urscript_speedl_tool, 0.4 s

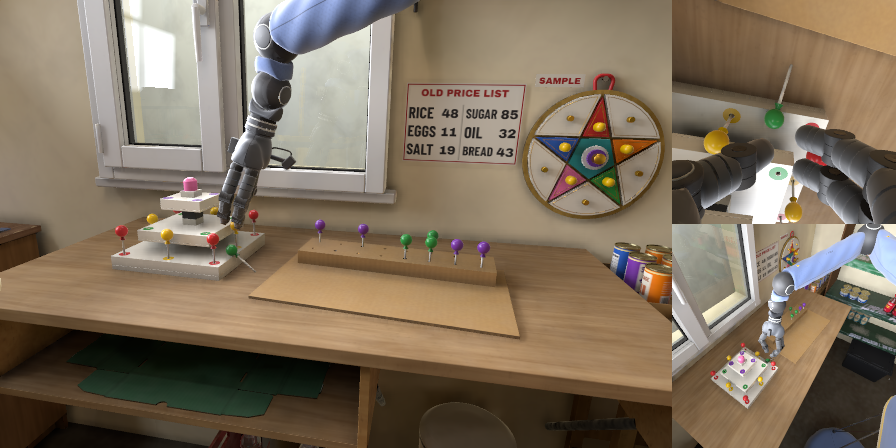R -205 222 864, -30 95 1, -7 -2 -100, 16, tips 0 -20 177, 15 18 178, -15 18 178. Base. Camera 1196, 1 26 96, 100 -2 0

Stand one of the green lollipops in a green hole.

speedl(in_tool([0.100, 0.007, 0.075, 0.20, -0.42, 0.49]), a=5)
rq_move(229)
set_thumb([0.000, 0.000, 0.000])
set_index([0.000, 0.000, 0.000])
set_middle([0.000, 0.000, 0.000])
set_base([0.000, 0.000, 0.000])
